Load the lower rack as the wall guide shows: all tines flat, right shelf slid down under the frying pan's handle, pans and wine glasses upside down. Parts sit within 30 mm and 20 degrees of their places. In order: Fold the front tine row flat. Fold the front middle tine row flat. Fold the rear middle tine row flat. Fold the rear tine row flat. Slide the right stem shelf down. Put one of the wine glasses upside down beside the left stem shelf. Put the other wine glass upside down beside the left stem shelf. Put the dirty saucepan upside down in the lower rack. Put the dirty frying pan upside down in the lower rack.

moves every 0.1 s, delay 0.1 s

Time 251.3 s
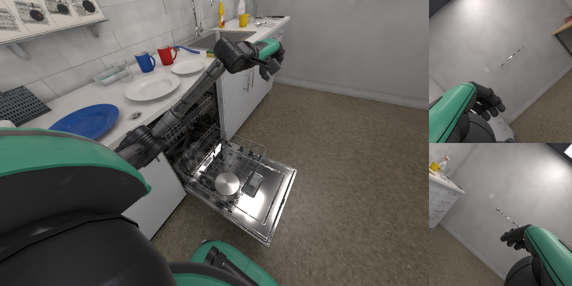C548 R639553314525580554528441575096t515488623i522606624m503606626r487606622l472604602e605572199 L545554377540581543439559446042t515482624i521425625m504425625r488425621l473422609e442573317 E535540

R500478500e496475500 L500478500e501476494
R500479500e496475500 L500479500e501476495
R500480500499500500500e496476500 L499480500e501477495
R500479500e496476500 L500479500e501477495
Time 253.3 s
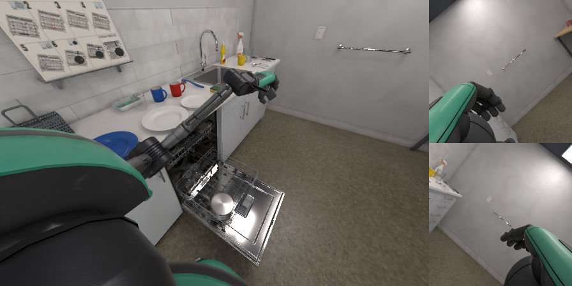C543 R647561324525581553529442576096t515488623i522606624m503606626r487606622l472604602e606575208 L553563388540582542438558446042t515482624i521425625m504425625r488425621l473422609e452577320 E535540

B495504503
B491507506
R497497499500500500500 B487511509
B483514511
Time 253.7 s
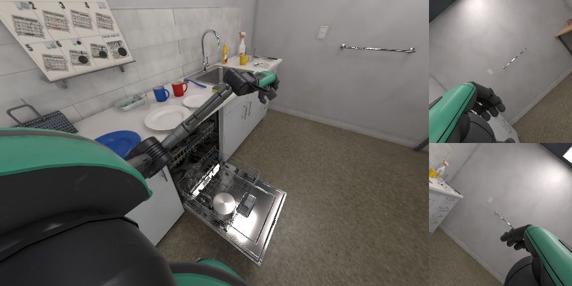C543 R647562324525581553529442576096t515488623i522606624m503606626r487606622l472604602e606574208 L553563388540582542438557446042t515482624i521425625m504425625r488425621l473422609e452577320 E535540

B479516513
B475518516
B472522519
B469525521
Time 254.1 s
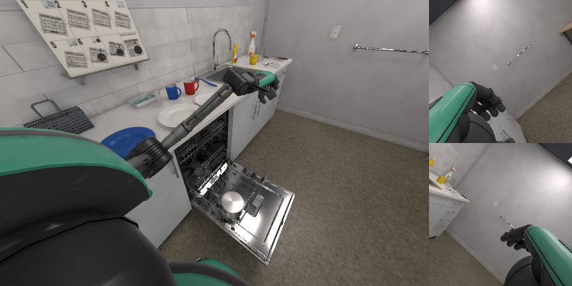C543 R647561324525581553529442576096t515488623i522606624m503606626r487606622l472604602e608574208 L553563388540582542438558446042t515482624i521425625m504425625r488425621l473422609e454577321 E535540

B465527522
B462528524
B459530526
B457532528
